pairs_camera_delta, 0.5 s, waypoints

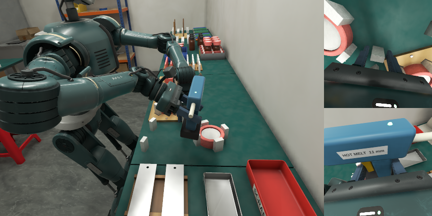R 108 14 570, 88 47 4, -24 52 -82, 58. L 101 57 803, 8 85 51, -79 -26 56, 46. Base. Camera 513, -8 -85 -52

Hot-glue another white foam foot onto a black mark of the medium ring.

R: position x=-1 y=-1 z=+1 rotation rx=+0.0 ry=+0.0 rz=-0.1 grip=-3 | L: position x=+0 y=+3 z=+1 rotation rx=+0.0 ry=+0.9 rz=+0.2 | base forward=+0 left=+0 turn_left=+0.0
